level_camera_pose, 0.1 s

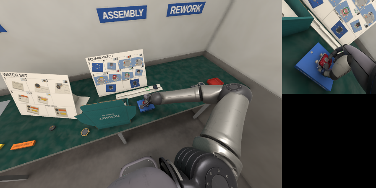R 34 583 385, -8 100 -2, -29 0 96, 9, tips 14 24 90, 15 54 92, 6 38 55, -8 35 49. Base. Head -19 51. Camera 615, 0 78 63, 100 0 0
R509646346492600498471500596009t500500500i500500500m500500500r500500500 B500500500 E500500

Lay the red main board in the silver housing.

R509646346492600498471500596000t500503499i501495498
